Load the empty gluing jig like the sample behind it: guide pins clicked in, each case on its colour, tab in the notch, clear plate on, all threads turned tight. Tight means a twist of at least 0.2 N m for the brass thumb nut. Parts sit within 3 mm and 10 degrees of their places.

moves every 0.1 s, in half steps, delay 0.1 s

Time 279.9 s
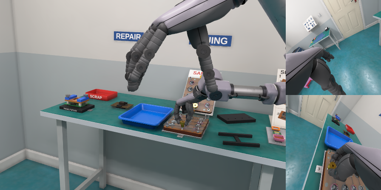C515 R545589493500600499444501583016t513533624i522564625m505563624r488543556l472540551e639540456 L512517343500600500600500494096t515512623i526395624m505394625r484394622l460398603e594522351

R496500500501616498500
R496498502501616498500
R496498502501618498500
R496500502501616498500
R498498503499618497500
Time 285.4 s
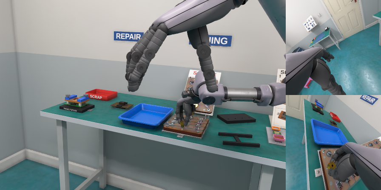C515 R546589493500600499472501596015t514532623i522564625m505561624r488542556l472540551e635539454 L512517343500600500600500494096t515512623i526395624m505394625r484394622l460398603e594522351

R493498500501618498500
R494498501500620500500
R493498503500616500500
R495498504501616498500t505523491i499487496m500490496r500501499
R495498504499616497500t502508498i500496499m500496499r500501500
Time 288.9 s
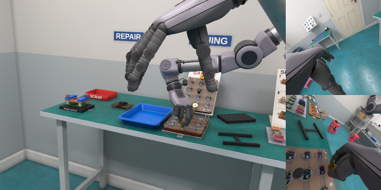C515 R545589494500600500545500411020t515530625i522564626m505565626r489540566l473538560e598515481 L512517343500600500600500494096t515512623i526395624m505394625r484394622l460398603e594522351

R498502499500546500500t503529487i499484494m500484492l500500497
R500502500500588500500t502522492i499488496m500488495r500500497
R500500500500610500500t502524490i499486495m500486494r500500497l500500498
R500500500500618500500t503527488i499485494m500484493l500500498
R498500499499620502500t503531486i499483494m500483492r500500497l500500498
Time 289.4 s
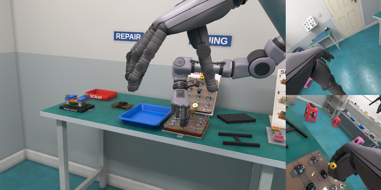C515 R546589494501600501486501401016t515532624i522563625m505563625r489540561l473538556e614524488 L512517343500600500600500494096t515512623i526395624m505394625r484394622l460398603e594522350

R498500499499620502500l500500498
R498500499499616502500r500501497l500501498
R498500499501618503500l500501498
R498500499501616503500
R497498501502616501500t504531486i499484494r500501499l500501498
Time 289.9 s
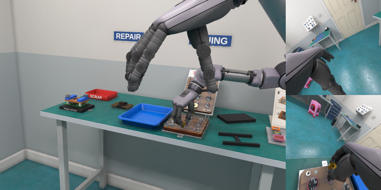C515 R546589493501600499404501472016t514532624i522562625m505563625r488541557l473539553e646536483 L512517343500600500600500494096t515512623i526395624m505394625r484394622l460398603e594522350

R497498501502618501500
R499500502502616501500
R499500502503616499500r500501499l500501499
R499500502503616499500
R499498502503616499500
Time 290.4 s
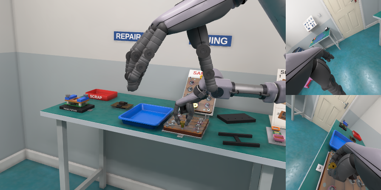C515 R545589493500600499429501570016t514532624i522562625m505563625r488542556l472540551e642540459 L512516343500600500600500494096t515512623i526395624m505394625r484394622l460398603e594522351

R499498502503614499500
R499500502501614498500
R501500503501616498500
R501498503501616498500
R502498501501616498500
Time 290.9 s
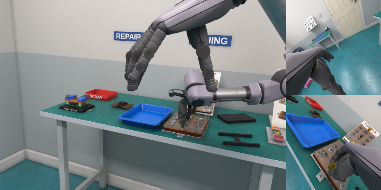C515 R545589493500600500513500599016t514532624i522562625m505563625r488543556l472541551e624536452 L512516343500600500600500494096t515512623i526395624m505394625r484394622l460398603e594522351

R502498501498618499500
R502498501498618499500t503524491i499488496m500487494
R502498501498616499500t501508498i500496499m500495499
R500498500501600498500t500499500i500501500m500501500
R501498498501522498500
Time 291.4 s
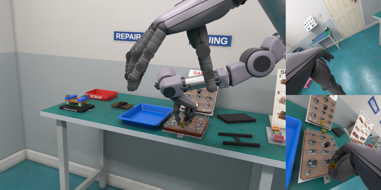C515 R545589494500600500592500539018t514531624i522563625m505564625r488543556l472541551e597520459 L512517343500600500600500494096t515512623i526395624m505394625r484394622l460398603e594522351

R499500497500438500500i500501500
R504504493497394501500t500499500m500499499
R502502497500384500500t500497500i500502500m500502500
R500502500502380501500t500493500i501505499m500507500r500499503l500499502
R501502498502380501500i501506499m500508500r500498506l501498505
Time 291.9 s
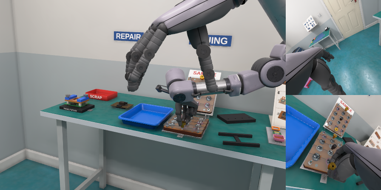C515 R545589493500600499554501584023t515528624i522566626m505567625r488543556l472541551e607527455 L512517343500600500600500494096t515512623i526395624m505394625r484394622l460398603e594522350

R504500500502380501500i500504500m500504500r500498508l501498506
R504498500502382501500t500499500m500499500l501498506
R503498502501384503500m500498500r500500504
R502498501501384503500l500500503
R503498502501382503500r500500502
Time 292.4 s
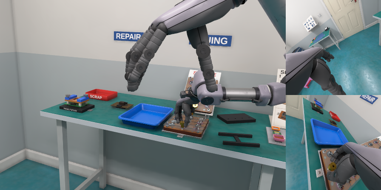C515 R545589493501600499453502588033t515523624i523571625m505571625r489540565l473537558e634539454 L512517343500600500600500494096t515512623i526395624m505394625r484394622l460398603e594522350

R503498502502384504500l500500501
R503496502502382504500
R502498501501384503500
R501496503499384502500
R501496503499382502500
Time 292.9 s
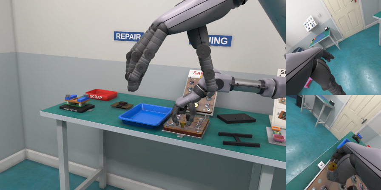C515 R545590493501600500400501505033t515523624i523571625m505571625r489540566l473538560e647539472 L512517343500600500600500494096t515512623i526395624m505394625r484394622l460398603e594522350

R501496503499384502500
R501498503499382502500
R499498502499382502500
R499496502499382502500i500498500m500498500
R499498502497382501500t500504500i499495500m500495500
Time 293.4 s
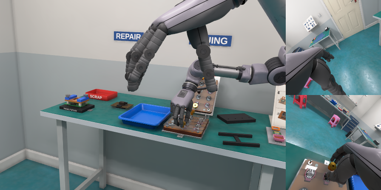C515 R546589494501600501445501416033t515523624i523571625m505571625r489540566l473538560e634531491 L512517343500600500600500494096t515512623i526395624m505394625r484394622l460398603e594522351

R499500502497384501500i499495500
R497500501500382500500i499494500m500495500
R498498499500388500500t500503501i500497500m500495500
R501498498501428498500t500503501i500499500m500499500
R502498501501470498500t500504500m500501500
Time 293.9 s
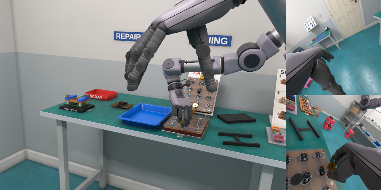C515 R545589493500600499540499408022t515527624i522565626m505564625r489540566l473538560e602517483 L512516343500600500600500494096t515512623i526395624m505394625r484394622l460398603e594522351

Rt501506498i500494499m500497499
Rt502519493i499488496m500490496r500500497l500500498
R500502500502508501500t504530488i499482494m500484493
R502502501502546501500t504533485i499482493m500484492r500500497l500500497
R502500501500588500500t504533486i499482494m500484493r500500497
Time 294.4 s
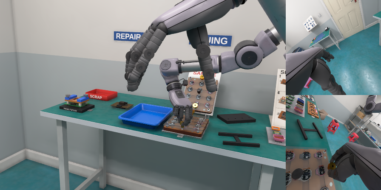C515 R545589494500600500540500408017t515531624i522563625m505562625r489540563l473538558e598515482 L512517343500600500600500494096t515512623i526395624m505394625r484394622l460398603e594522351

R502500501500610500500r500500497l500500498
R503500499500616500500l500500498
R503500499499618502500t506531486i498481493r500500497l500500498
R503500499499616502500
R504500498499618502500r500501497l500501498
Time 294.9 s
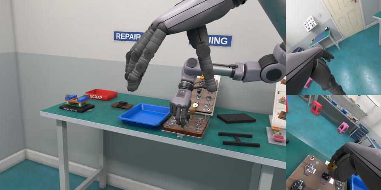C515 R545589494501600501447501415016t513531624i522563626m505561625r489540559l473538555e627529491 L512517343500600500600500494096t515512623i526395624m505394625r484394622l460398603e594522350

R502500497499618502500
R502500497501618503500
R500500496502616501500r500501499l500501498
R499500497502616501500
R499500497502616501500
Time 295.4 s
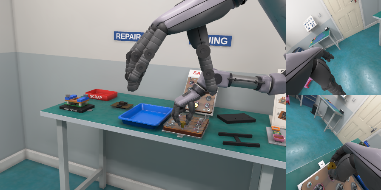C515 R545589494501600499400501504016t513531624i522563626m505561625r488542557l473539552e647538478 L512517343500600500600500494096t515512623i526395624m505394625r484394622l460398603e594522351

R499500497502616501500
R498500496503618499500
R497500498503616499500
R497500498501616498500
R497500498501618498500
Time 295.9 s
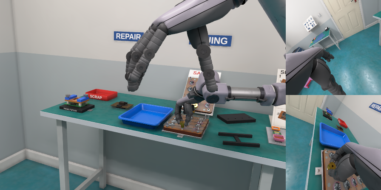C515 R545589493500600499461501592016t512531624i522563625m505561625r488542556l472539551e635539454 L512517343500600500600500494096t515512623i526395624m505394625r484394622l460398603e594522351

R496500500501618498500t508532486r500501499l500501499
R498500499501616498500
R498498499501614498500t512532486
R498498499502588497500
R504500498500458500500i499485494m500481491
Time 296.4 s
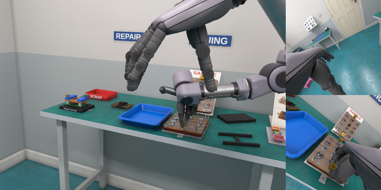C515 R544589494499600500549500587016t511531623i522560625m505564626r488543556l472540550e614531453 L512516343500600500600500494096t515512623i526395624m505394625r484394622l460398603e594522351

hold
hold
hold
hold
R504500498498514499500t504537482i498481492m500479489
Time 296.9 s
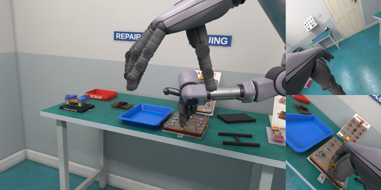C515 R544589494499600500524501597015t517532624i522561625m505563625r488543556l472540550e619534452 L512516343500600500600500494096t515512623i526395624m505394625r484394622l460398603e594522351

R505500496498528499500t504538481m500478489
R507502497499532497500t504539480m500478488
R508502495499534497500m500477488
R508500495499534497500
R508502495498534499500
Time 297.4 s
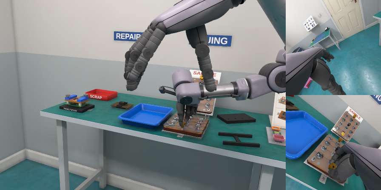C515 R544589494499600500546501589015t513532623i522560625m505564626r488543556l472540550e614531453 L512516343500600500600500494096t515512623i526395624m505394625r484394622l460398603e594522351

R508502495498534499500
R508502495498532499500
R509502494499522497500t512539480m500475487
hold
hold
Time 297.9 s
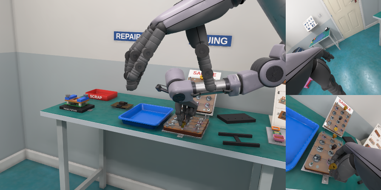C515 R544589494498600500565501576015t510532623i522559625m505564626r488543556l472540550e607527455 L512516343500600500600500494096t515512623i526395624m505394625r484394622l460398603e594522351

R504502498500500500500
hold
Rt514539480
hold
R501500498500500500500
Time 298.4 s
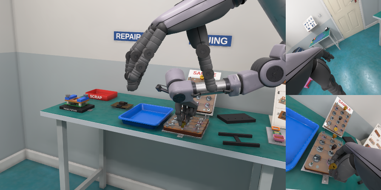C515 R544589494498600501564501576015t511531623i522559624m505564626r488543556l472540550e607527455 L512516343500600500600500494096t515512623i526395624m505394625r484394622l460398603e594522351

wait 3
Rt513538481i499484493m500476487
R505500496498504499500t507520494i499492497m500488495
R509500494497506498500t500499500i500499500m500499500
R509502494i500501500m500501500
hold
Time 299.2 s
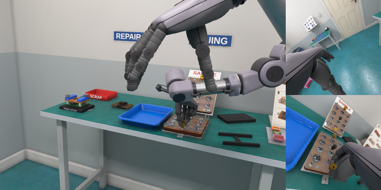C515 R544589494498600500565501576017t511530624i522560625m505565626r488543556l472540550e607527455 L512517343500600500600500494096t515512623i526395624m505394625r484394622l460398603e594522351

Rt501501500i500501500m500501500
Rt500500499i500499499m500502500
Rt500495499i500503499m500505500r500499501l500500501
Rt502491500i501508500m500507500r500498505l500499504
Rt503491501i501511500m500507500r500497506l500499505
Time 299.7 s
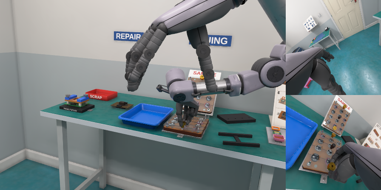C515 R545589493499600499566501575025t511526623i522565625m505568626r488543556l472540551e607527455 L512517343500600500600500494096t515512623i526395624m505394625r484394622l460398603e594522351

Rt503495501i501508500m500504499r500498507
Ri500503500m500501499r500499506l500499504
Rt501501500l500499504
R500496500i500499500
R500480500i500499500r500500501l500499502
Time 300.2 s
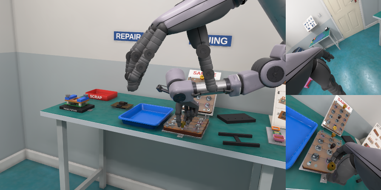C515 R545589493499600499566501575039t515520624i523574625m505573625r489540565l473538557e607527455 L512517343500600500600500494096t515512623i526395624m505394625r484394622l460398603e594522351

R503462499500498500500t500498500i500502500m500502500
R508454495500486500500t500494500i501506500m500506500
R515456491500472500500t500490500i501509500m500509500
R526460485501460498500t500489500i501511500m500511500
R531464484501452498500t500488500i501511500m500511500
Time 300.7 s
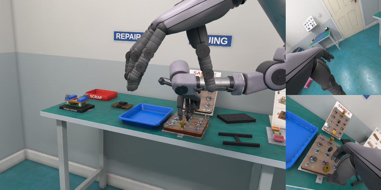C515 R546580492498600499558502581048t515516624i523579625m505579625r489540566l473537559e612530453 L512517343500600500600500494096t515512623i526395624m505394625r484394622l460398603e594522351

R534466483501446498500t500491500i501509500m500509500
R534464483500444500500
R535464482501446498500i500502500
R532464482503446499500
R532466482502446501500
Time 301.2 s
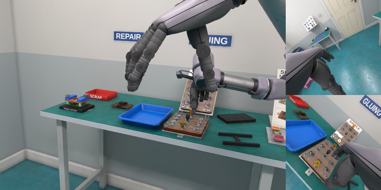C515 R555571488500600499515501599072t515503624i525591625m505591625r489540566l473537559e630537446 L512517343500600500600500494096t515512623i526395624m505394625r484394622l460398603e594522351

R531468484500450500500
R527470486501456498500
R519478488500468500500
R510488495500482500500
R504498498
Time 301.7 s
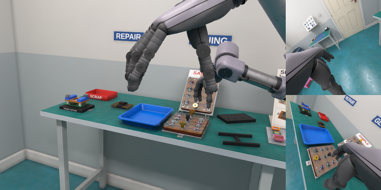C515 R562563484500600500474500597073t515503624i525591625m505591625r489540566l473537559e644539440 L512517343500600500600500494096t515512623i526395624m505394625r484394622l460398603e594522350

hold
hold
R500500500
hold
hold
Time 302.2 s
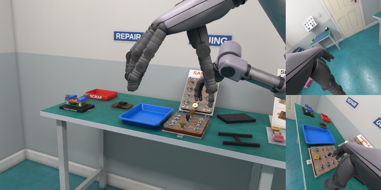C515 R563562484500600500471500596073t515503624i525591625m505591625r489540566l473537559e645539439 L512517343500600500600500494096t515512623i526395624m505394625r484394622l460398603e594522351

hold
hold
hold
hold
hold
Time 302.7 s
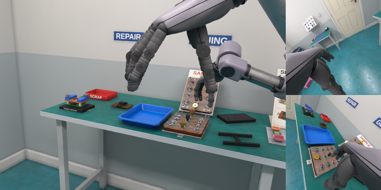C515 R563562484500600500471500596073t515503624i525591625m505591625r489540566l473537559e645539439 L512517343500600500600500494096t515512623i526395624m505394625r484394622l460398603e594522351

done
